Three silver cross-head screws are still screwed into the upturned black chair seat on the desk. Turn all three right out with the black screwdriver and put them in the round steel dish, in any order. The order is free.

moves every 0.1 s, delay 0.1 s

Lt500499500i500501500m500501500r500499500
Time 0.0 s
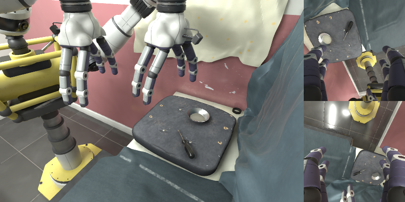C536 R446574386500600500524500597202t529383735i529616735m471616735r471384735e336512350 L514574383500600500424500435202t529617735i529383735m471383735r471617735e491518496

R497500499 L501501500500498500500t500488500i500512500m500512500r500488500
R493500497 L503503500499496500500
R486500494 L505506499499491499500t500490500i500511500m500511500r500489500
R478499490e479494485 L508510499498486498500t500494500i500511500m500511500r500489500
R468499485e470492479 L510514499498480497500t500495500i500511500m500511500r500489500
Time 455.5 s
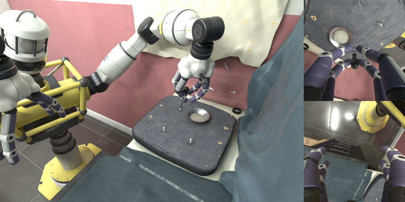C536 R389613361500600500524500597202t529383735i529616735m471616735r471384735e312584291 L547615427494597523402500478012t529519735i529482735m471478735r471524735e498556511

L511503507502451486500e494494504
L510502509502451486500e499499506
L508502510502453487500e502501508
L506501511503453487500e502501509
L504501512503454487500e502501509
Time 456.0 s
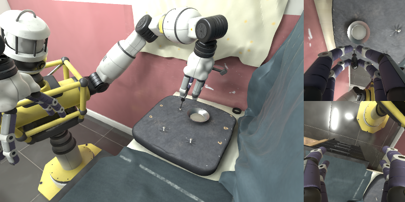C536 R389613361500600500524500597202t529383735i529616735m471616735r471384735e312584291 L551614431496597524460521411012t529519735i529482735m471478735r471524735e495553510

L502501512503454487500e501501509
L501501512503454487500e501502509
L499501512503454487500e501501509
L496501511503456488500e500500508
L494501510504456488500e500500507
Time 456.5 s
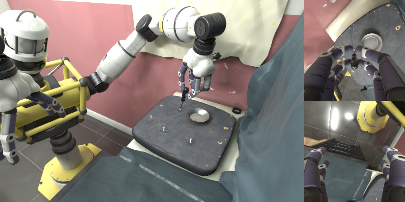C536 R389613361500600500524500597202t529383735i529616735m471616735r471384735e312584291 L551612437497596526546525415012t529519735i529482735m471478735r471524735e495553514

L493502508504456489500e500500506
L492502507503455489500e500500506
L491502506503455489500e499500505
L490502504504456489500e499500503
L490503502504456489500e500500502
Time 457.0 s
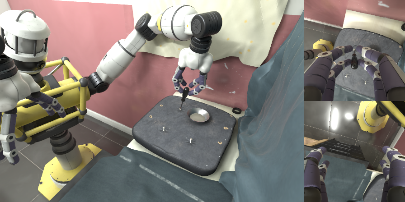C536 R389613361500600500524500597202t529383735i529616735m471616735r471384735e312584291 L547611440495596527597511479012t529519735i529482735m471478735r471524735e494553518

L490503500504455489500e500500501
L490504499504456489500e500500500
L491504496504456490500e500500499
L492505495503455489500e500499497
L493505494503455489500e500500497
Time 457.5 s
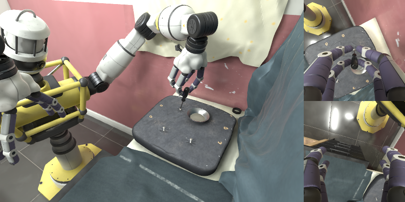C536 R389613361500600500524500597202t529383735i529616735m471616735r471384735e312584291 L541611439493596527581489558012t529519735i529482735m471478735r471524735e493552519

L493505492503455490500e501501496
L496506491503455490500e502501495
L497506492503459491500e506505496
L498506493502465492500e514514499
L501505495501477495500e515516501
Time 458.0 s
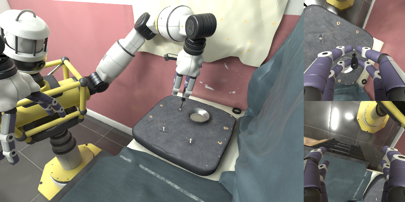C536 R389613361500600500524500597202t529383735i529616735m471616735r471384735e312583291 L538612434492596526512475596012t529519735i529482735m471478735r471524735e493551517

L501504498501489498500e510510500
Le505505500
L501504501
Lm500548475
L501504501500499501500
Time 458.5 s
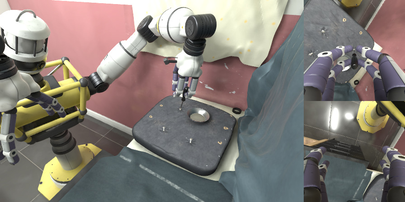C536 R390613361500600500524500597202t529383735i529616735m471616735r471384735e312584291 L538612433492596525497474597012t529519735i529482735m471478735r471524735e497555517

hold
hold
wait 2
L501501503500510504500
L502499505499523507500e503503501
L504498507498533509500e499499502
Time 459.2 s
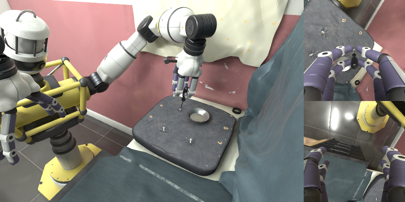C536 R389613361500600500524500597202t529383735i529616735m471616735r471384735e312584291 L538612434491596525504475597012t529519735i529482735m471478735r471524735e497556517

L503498509498538510500e496496503
L505498509498541511500e495495503
L506498508498541511500e496495501
L507499507498541510500e496496501
L509499506498542510500e497498500
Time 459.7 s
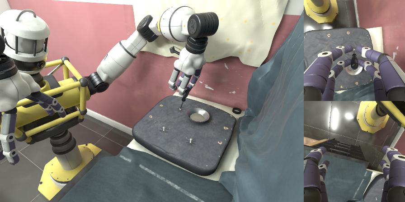C536 R390613361500600500524500597202t529383735i529616735m471616735r471384735e312583291 L540611438491596527571487570012t529519735i529482735m471478735r471524735e496555519

L510500504498543510500e499499499
L510500502498543510500e500500499
L510500501497543510500e501501498
L511501499497544510500m500548474e502502498
L511502497498543510500e504503496
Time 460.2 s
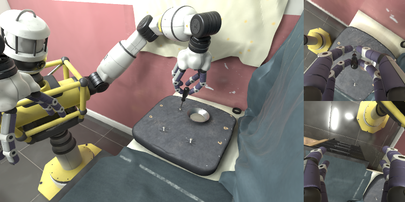C536 R389613361500600500524500597202t529383735i529616735m471616735r471384735e312584291 L546611440494596528600508495012t529519735i529482735m471478735r471524735e496555518

L509502495498544510500e505504495
L509503493497545511500e505505495
L508503492497546511500e505506496
L506502492497546511500e506506496
L504503491497546511500e507507496
